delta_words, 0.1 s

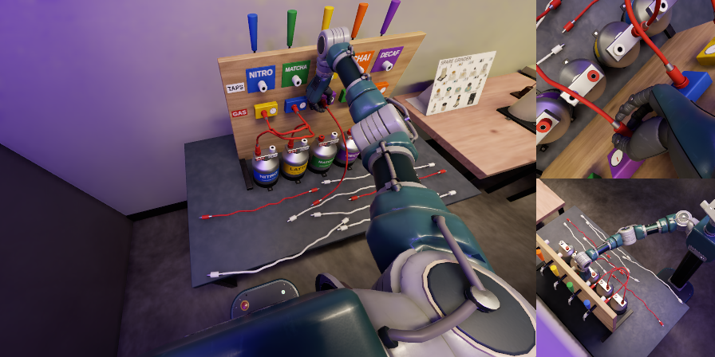R 226 430 640, 56 75 35, -72 65 -25, 16, tips 18 33 124, 26 64 126, 2 63 126, -10 43 56, -22 42 51. Base. Head -16 56. Camera 720, 0 83 55, 100 0 0

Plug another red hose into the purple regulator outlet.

R left 1 down 1 near 3 tipnear 1 ccw 1 tipright 1 open 4t500497499i500502500m500503500r500500501l501499500 B499500499
